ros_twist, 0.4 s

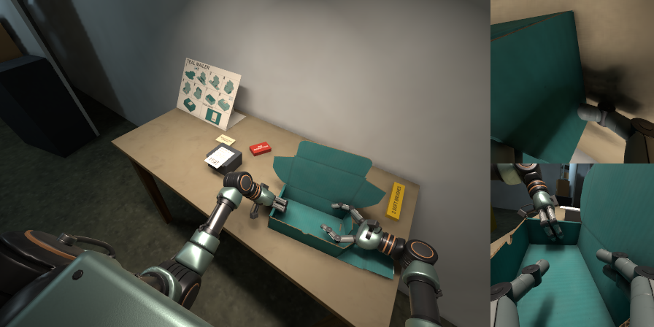R 566 -69 73, 23 95 -20, 96 -20 19, 66, tips 0 -39 146, 12 39 146, -12 48 146. L 570 108 20, 39 -53 -75, 25 85 -47, 13, tips 0 15 124, 12 -18 129, -12 -13 132. Base. Camera 118 36 693, 64 30 -71, 43 -90 0

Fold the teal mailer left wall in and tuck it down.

right_twist: {linear: {x: 0.002, y: 0.001, z: 0.010}, angular: {x: 0.00, y: 0.00, z: 0.00}}
right_gripper: {position: 0.067}
right_thumb: {thumb_x: 0.000, thumb_y: -0.003, thumb_z: 0.000}
right_index: {index_x: 0.000, index_y: 0.004, index_z: 0.000}
right_middle: {middle_x: 0.000, middle_y: 0.002, middle_z: -0.002}
left_twist: {linear: {x: -0.012, y: 0.006, z: 0.082}, angular: {x: 0.20, y: 0.31, z: 0.06}}
left_gripper: {position: 0.028}
left_thumb: {thumb_x: 0.000, thumb_y: 0.022, thumb_z: 0.010}
left_index: {index_x: 0.000, index_y: -0.016, index_z: 0.005}
left_middle: {middle_x: 0.000, middle_y: -0.020, middle_z: -0.002}
cmd_vel: {linear: {x: 0.000, y: 0.000}, angular: {z: 0.000}}
